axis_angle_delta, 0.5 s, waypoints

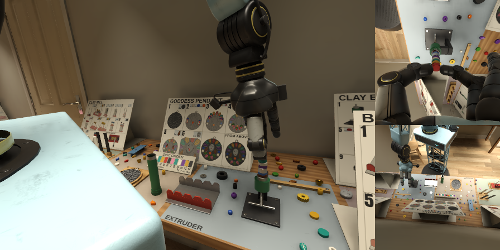R 530 42 952, 11 -12 -99, 90 43 5, 12, tips 0 -21 158, 30 110 168, 0 14 160, -30 110 167. Camera 153 -163 1141, 59 77 -26, 78 -62 -8

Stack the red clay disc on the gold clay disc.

position: 0.0 -0.1 0.1; gripper: 1.3; thumb: 0.0 -0.1 0.0; index: 0.0 0.1 0.0; middle: 0.0 0.1 0.0; ring: 0.0 0.0 0.0
